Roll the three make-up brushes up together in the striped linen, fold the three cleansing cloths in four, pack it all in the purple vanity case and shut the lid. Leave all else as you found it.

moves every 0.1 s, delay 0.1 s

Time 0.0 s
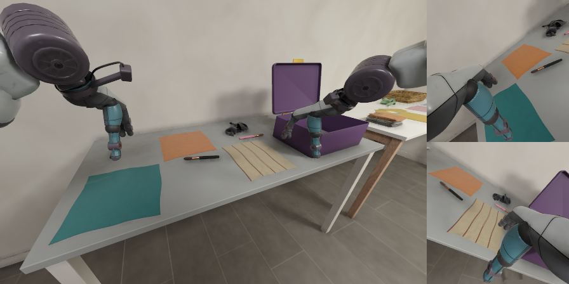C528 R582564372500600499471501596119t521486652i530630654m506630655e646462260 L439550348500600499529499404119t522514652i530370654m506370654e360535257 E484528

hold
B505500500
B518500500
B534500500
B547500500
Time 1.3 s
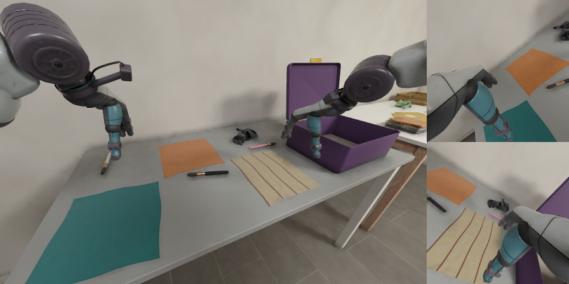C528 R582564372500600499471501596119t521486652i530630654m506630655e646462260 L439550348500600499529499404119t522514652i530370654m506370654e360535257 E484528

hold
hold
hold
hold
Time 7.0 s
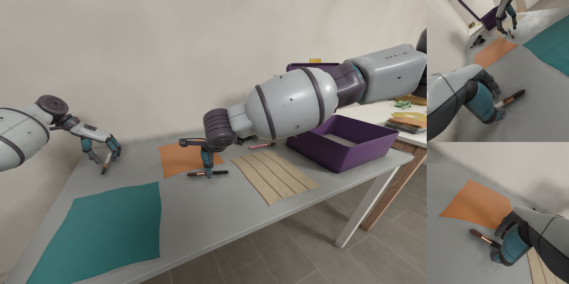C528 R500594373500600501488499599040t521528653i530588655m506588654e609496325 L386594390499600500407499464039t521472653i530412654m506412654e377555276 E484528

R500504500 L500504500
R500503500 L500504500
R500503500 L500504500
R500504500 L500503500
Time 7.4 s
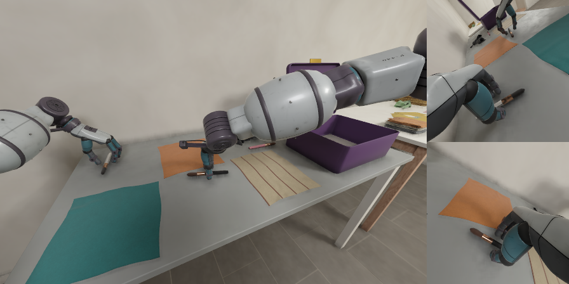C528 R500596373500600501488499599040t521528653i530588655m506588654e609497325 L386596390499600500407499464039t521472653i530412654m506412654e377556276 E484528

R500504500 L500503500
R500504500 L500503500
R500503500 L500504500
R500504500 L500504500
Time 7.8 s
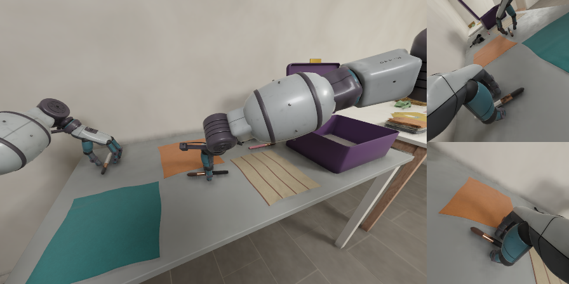C528 R500597373500600501488499599040t521528653i530588655m506588654e609498326 L386597390499600500407499464039t521472653i530412654m506412654e377557276 E484528

R500500500 L500499500
hold
hold
hold
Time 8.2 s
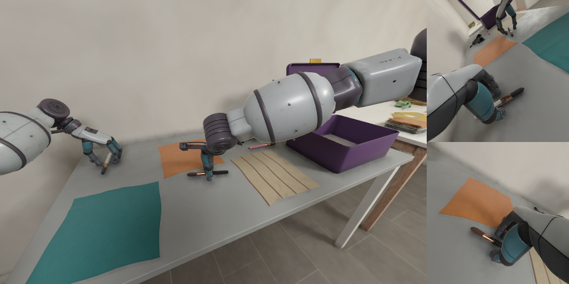C528 R500597373500600500488500599040t521528653i530588655m506588654e609498326 L386597389499600500407499464039t521472653i530412654m506412654e377557276 E484528

L500499500
hold
L500500500
L500502500
L500503500
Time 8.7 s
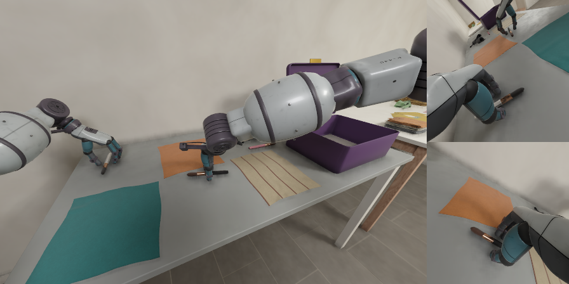C528 R500597373500600501488499599040t521528653i530588655m506588654e609498326 L386597390499600500407499464039t521472653i530412654m506412654e377557276 E484528

hold
L500500500
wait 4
Li501499501
Rt500501500i500498500m500499500 Lt500499500i500500501m500501500
Rt500505500i500495500m500495500 Lt500496500i500504500m500505500
Li500506499
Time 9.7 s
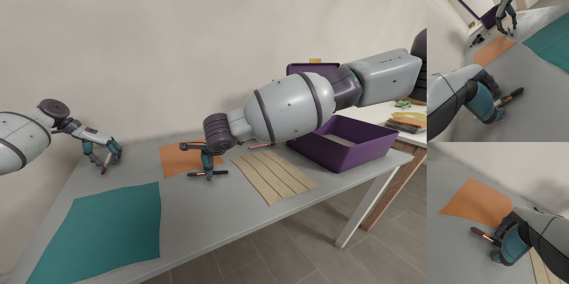C528 R500597373500600501488499599039t521528653i530587655m506588654e609498326 L386597390499600500407499464039t521471653i530412655m506413654e377557276 E484528

Rt500504500i500495500m500495500 Lt500496500i500506499m500505500
Rt500504500i500495500m500495500 Lt500497500i500505500m500505500
Ri500495500m500495500 Lt500497500m500505500
Rt500504500i500495500m500495500 Lt500497500i500503500m500505500
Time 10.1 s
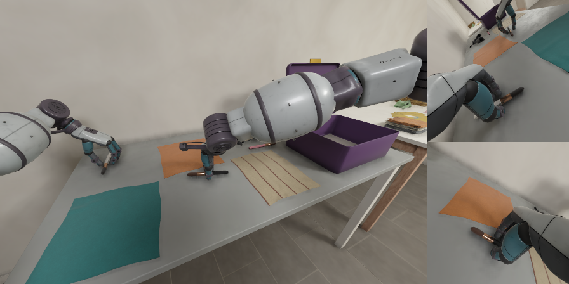C528 R500597373500600501488499599027t522533653i530581655m506581654e609498326 L386597390499600500407499464027t522467653i530419654m506419654e377557276 E484528

Rt500504500i500495500m500495500 Lt500497500i500504500m500505500
Rt500504500i500495500m500495500 Lt500497500i500504500m500505500
Rt500504500i500495500m500495500 Lt500497500i500504500m500505500
Rt500504500i500495500m500495500 Lt499496500i500505500m500505500
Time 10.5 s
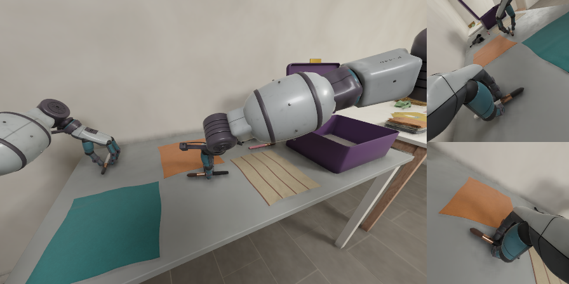C528 R500597373500600501488499599016t522538653i530575655m506575654e609498326 L386597390499600500407499464018t522463653i530423654m506426654e377557276 E484528

Rt500504500i500494500m500495500 Li500505500m500505500
Rt500502500i500498500m500500499 Lt500501500i500505500m500500499
Rt500505498i500497498m500500499 Li500505500m500499500
Rt500509497i500495497m500499498 Lt500497499i500501499m500502499
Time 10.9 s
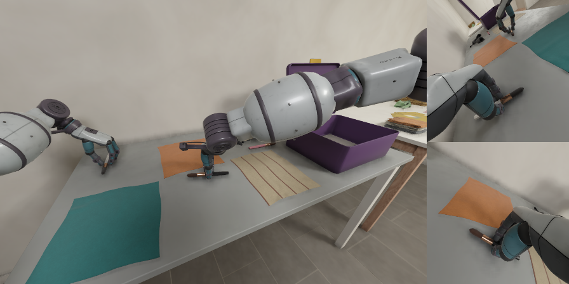C528 R500597373500600501488499599013t522538654i530572655m506572654e609498326 L386597390499600500407499464014t521463653i530428655m506428654e377557276 E484528

Rt500510497m500497499 Lt500492499i500502499m500504500
Ri500494498 Lt501488498i500503498m500505499
Rt501509498 Li500505499
Lt501489497i500506498m500505498
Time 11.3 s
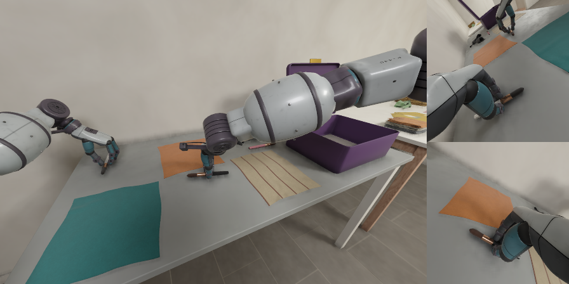C528 R500597373500600501488499599012t521540653i530571654m506572654e609498326 L386597390499600500407499464012t522461653i530429654m506429655e377557276 E484528

hold
hold
hold
R500498500 L500489500
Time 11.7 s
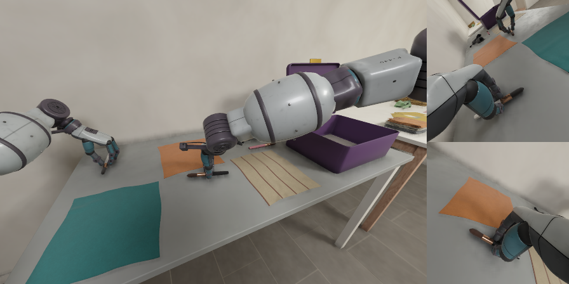C528 R500597373500600501488499599012t522540653i530571654m506572654e609498326 L386597390499600500407499464011t522461653i530429654m505429655e377557276 E484528

R500496500 L500478500500499500500
R500493500 L502472499501494500500
R500491499 L504475498500488500500
R500490500 L506478496500485499500
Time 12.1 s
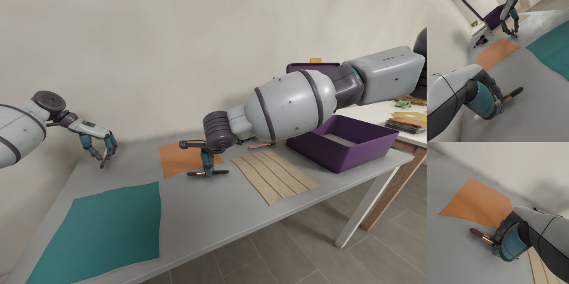C528 R500595373500600501488499599012t522540653i530571654m506572654e609497325 L386589389499600500409499458011t522461653i530429654m505429655e376555275 E484528

R500490500 L509481495500483499500
R500491500 L513484493500483499500e481500478
R500491500 L516485492500483499500
R500491500500499500500 L518486491501483500500
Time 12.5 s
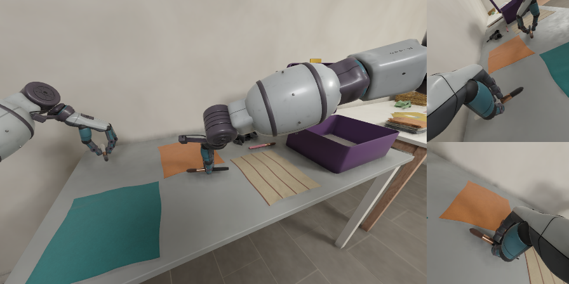C528 R500591373500600501488499599012t522540653i530571654m506572654e610495324 L391581387500600499422499437011t522461653i530429654m505429655e369554268 E484528

R500491499500497500500 L521488490501483500500
R501491499500497500500 L522490489501483499500
R502491499500497500500 L522491488500483498500
R502491498500497500500 L523491488500483499500
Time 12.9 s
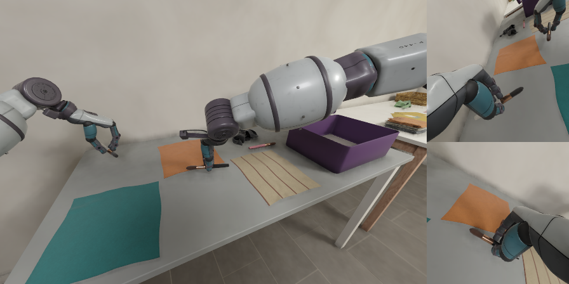C528 R501587373500600501485499599012t522540653i530571654m506572654e611493323 L400576383499600500440500420011t522461653i530429654m505429655e363554259 E484528

R501491498500497500500 L523491489500483499500e491493487
R502492498500497500500 L522492489500483499500
R502492498499497500500 L522493489500483499500
R502491497 L523493489500483499500t500490498m501505498
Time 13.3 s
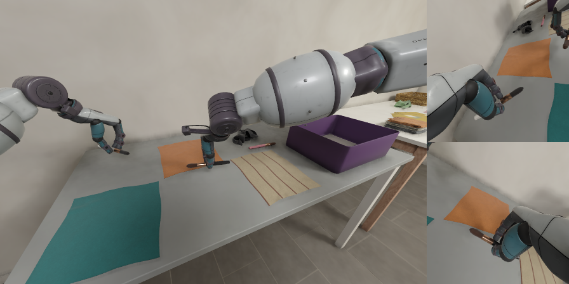C528 R501584372500600501480499598012t522540653i530571654m506572654e614492321 L409573378500600500462500407011t522461653i530429654m505429655e359552254 E484528

R503491497500498500500 L524493489500483500500
R503492496500497500500 L525493488500483500500
R503492497500497500500 L527494487500483500500
R503491497500497500500 L528495487500483500500
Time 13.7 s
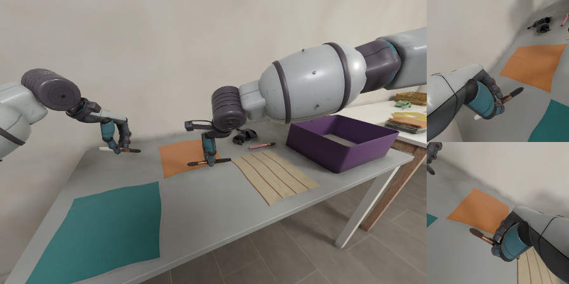C528 R502580371500600500476500597012t522540653i530571654m506572654e616491319 L420570374500600501487501401011t522461654i530429654m506430655e359550254 E484528

R504491497500497500500 L528496487499483500500
R504493497500497500500 L526497488499484500500e507492512
R503494497 L524497489500486500500e507492511
R502495497500499500500 L518499491500490500500
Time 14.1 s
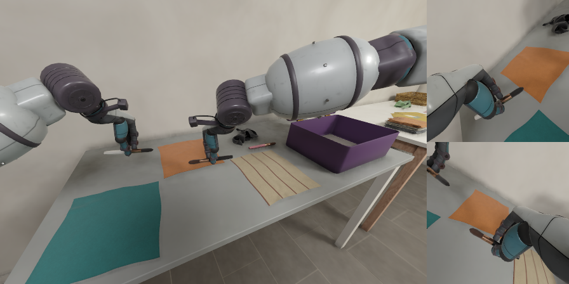C528 R504577369500600500472500596012t522540653i530571654m506572654e619490316 L431568368500600500511500401011t522461654i530429654m506430655e361548257 E484528

R501496498500499500500 L513499494500493500500
L507500497499496500500t500490497
Li500502500m500502500
L500500500t500505502i500496502m499499501
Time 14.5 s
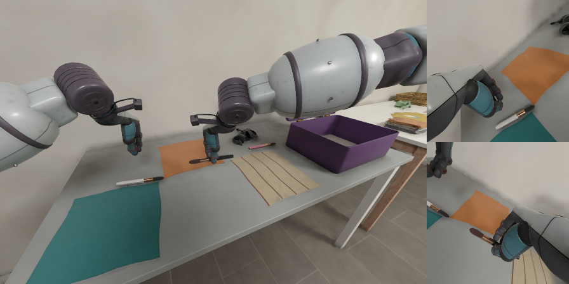C528 R504576369500600500472500596012t522540653i530571654m506572654e621490316 L436568366500600500520500402000t522451651i530434653m506434653e363547261 E484528

L500500500500500500500t500502502i500499502m499501501
Li500501501
Lt500496500i500504500
Lt500496500
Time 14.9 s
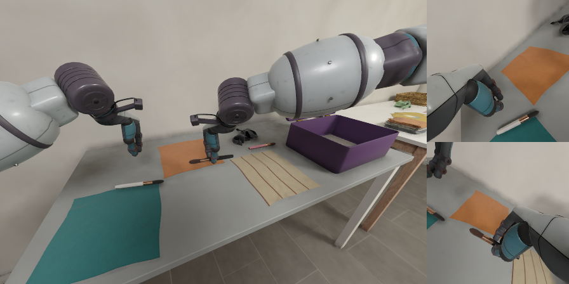C528 R504576369500600500472500596012t522540653i530571654m506572654e621490316 L436568366500600500520500402000t522453653i530433655m505435654e363547261 E484528

R505500502 Lt500496500
R513501504 Lt499500500
R522502507500499500500 Lt500496499i500504499m501502500
R528504509500498500500 Lt501493497i500507498m501503499
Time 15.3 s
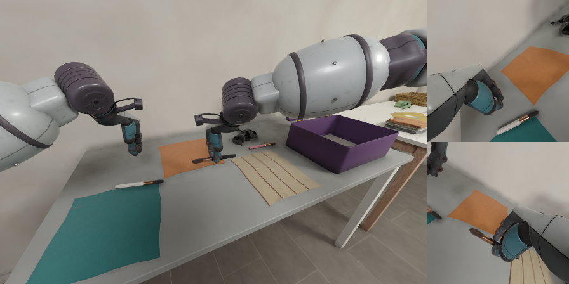C528 R508576370500600500471500596012t522540653i530571654m506572654e623491315 L436568366500600500520500402000t521451653i530435655m505435654e363547261 E484528

R532505511 Lt501491497
R532505511500499500500 Lt501496499i499504499m500501500
R531505511500498500500 Lt500499500i499502499m500499500
R531506511e524517487
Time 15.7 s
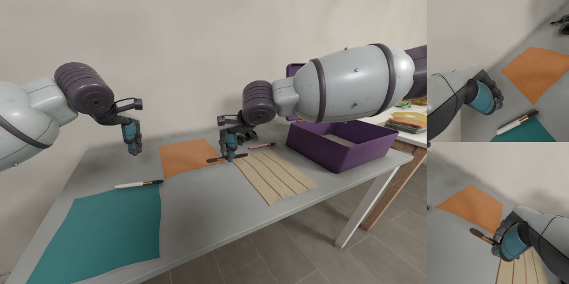C528 R521578374500600500469500595012t522540653i530571654m506572654e633495309 L436568366500600500520500402000t521450653i530436655m506437654e363547261 E484528

R532507511500499500500e523518487 Lt501497499
R532508511500499500500e521517487 Lt501498499
R531507511500498499500e520516487
R530508511e519515487
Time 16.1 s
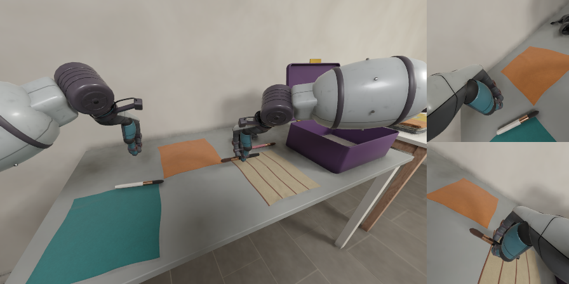C528 R534581379500600500467500594012t522540653i530571654m506572654e643502304 L436568366500600500520500402000t521451653i530436655m506437654e363547261 E484528

R530508511500499500500
R531508511500499500500t502509498
R533509512
R536510513501499500500
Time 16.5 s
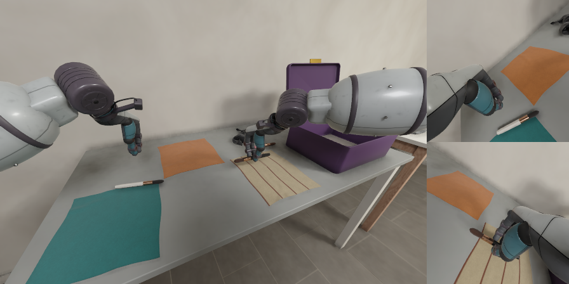C528 R547585384500600500465500594012t522540653i530572654m506572654e651509298 L436568366500600500520500402000t521451653i530436654m506437654e363547261 E484528

R535511514
R532513512 Lt501497499
R522513509
R512515504
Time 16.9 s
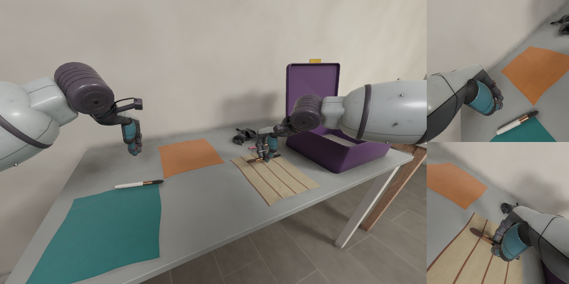C528 R561589390500600500464500593012t522540653i530572654m506572654e657515293 L436568366500600500520500402000t521451652i530436655m506437654e363547261 E484528

R504515502
R501515501
R500510500
R500505500
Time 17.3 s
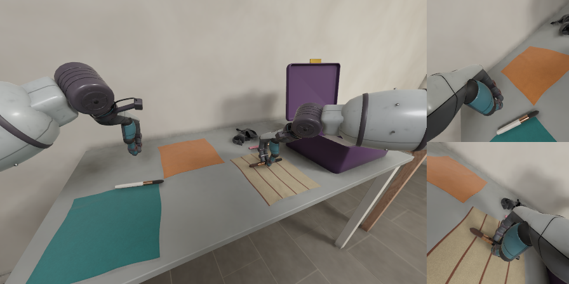C528 R563596390500600500464500593012t522540653i530572654m506572654e658517292 L436568366500600500520500402000t521451652i530436655m506437654e363547261 E484528

hold
Lt500498499i500502499
Ri499495498
Rt500504499i500498500m500499500
Rt500499500i501500500m500501500 Lt501498500
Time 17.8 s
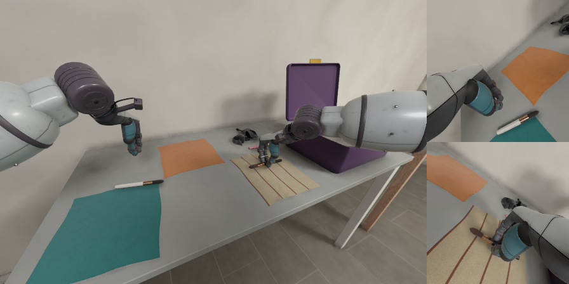C528 R563596390500600500464500593012t522540653i530572654m506572654e658517292 L436568366500600500520500402000t521451652i530436654m506437654e363547261 E484528

Ri501500500
Rt500499500i500500499m500501500
Rt500499500i499501500m500501500
Rt500497500i500506500m500506500
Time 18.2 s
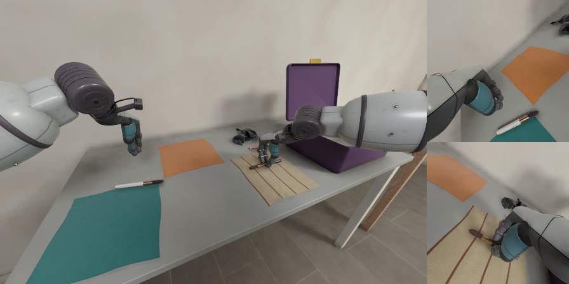C528 R563596390500600500464500593014t522538653i530572654m506573654e658517292 L436568366500600500520500402000t521451653i530436654m506437654e363547261 E484528

Rt500494500i500510500m500509500
Ri500509500m500508500 Lt501497499
Rt499497500m500505500
hold
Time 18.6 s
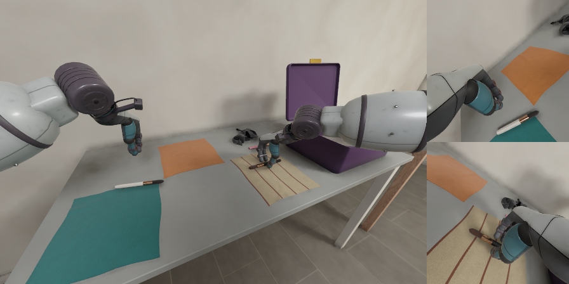C528 R563596390500600500464500593027t522533653i530581654m506581654e658517292 L436568366500600500520500402000t521451653i530436654m506437654e363547261 E484528

Lt501498500
hold
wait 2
R500490500t500498500i500502500m500502500
R500481501t500496500i500504500m500504500
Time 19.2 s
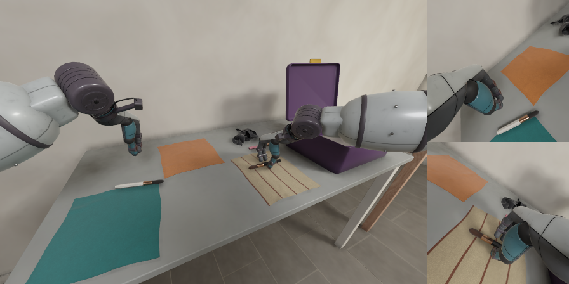C528 R563596390500600500464500593030t521532653i530583654m506583654e658517292 L436568366500600500520500402000t521451653i530436654m506437654e363547261 E484528

R500476503e500498499
R501477507
R503483516499501500500
R505487527
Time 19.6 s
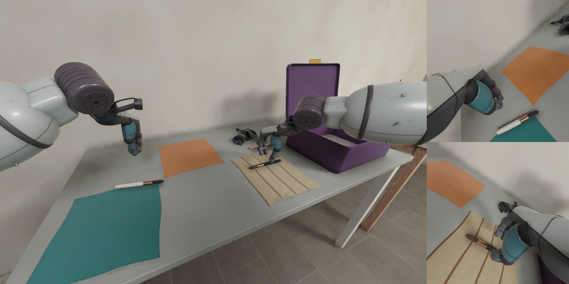C528 R563588392500600500464500593037t521529653i530587654m506587654e658516292 L436568366500600500520500402000t521451653i530436654m506437654e363547261 E484528

R508491536500502500500
R510493540500502500500
R510495540
R509498539500501500500
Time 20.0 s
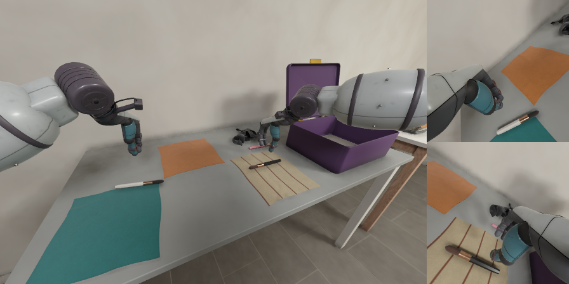C528 R566583406500600499466501594038t521529653i530587654m506587654e652511298 L436568366500600500520500402000t521451653i530436654m506436654e363547261 E484528

R508501537
R508504534501501500500
R507506530
R506506526
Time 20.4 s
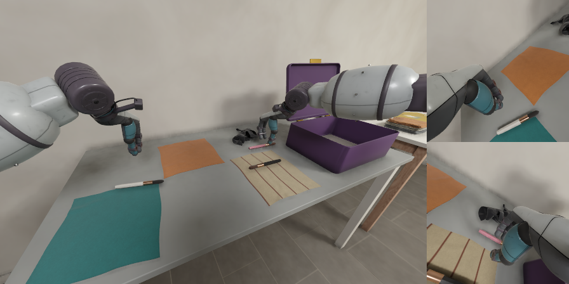C528 R569583421500600499467501595038t521529653i530587654m506587654e645509305 L436568366500600500520500402000t521451653i530436654m506436654e363547261 E484528

R505506521
R504505515501501500500
R502504508
hold
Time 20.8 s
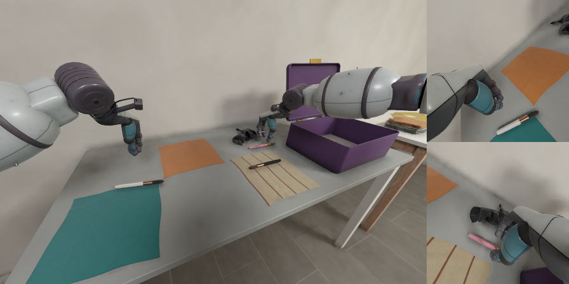C528 R571586430499600499468501595038t521529653i530587654m506587654e640510310 L436568366500600500520500402000t521451653i530436654m506436654e363547261 E484528

hold
hold
Lt501499500i500499501m500501500
Lt500513503i500483504m500507493
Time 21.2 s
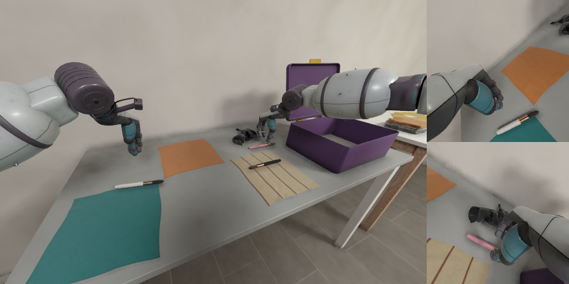C528 R571586431500600500468500595038t521529653i530587654m506587654e639510311 L436568366500600500520500402000t521451653i530435654m506437654e363547261 E484528

Lt500528504i499462504m502515470
Lt501544502i494446499m502512451
Lt501543499i494461497m502502454
Lt501532496i493472494
